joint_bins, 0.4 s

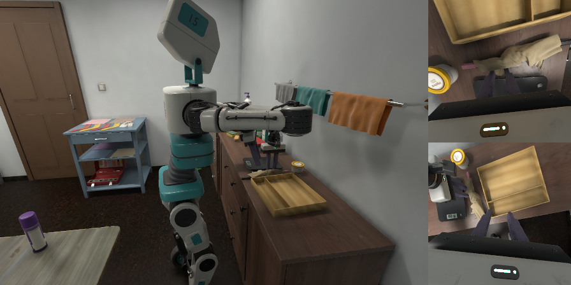R joints 95 42 -96 144 -109 89 -48, 337 -135 172, 33 1 -94, -46 -87 -17, 46. L joints 74 7 -94 67 -102 79 -36, 505 11 16, 0 0 -100, -99 13 0, 27. Torso joints 396. Base. Camera -86 -929 588, 24 91 -35, 97 -26 -2

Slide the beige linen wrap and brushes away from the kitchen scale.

128 128 128 128 128 128 128 91 127 127 127 126 127 127 127 54 128 128 128 128
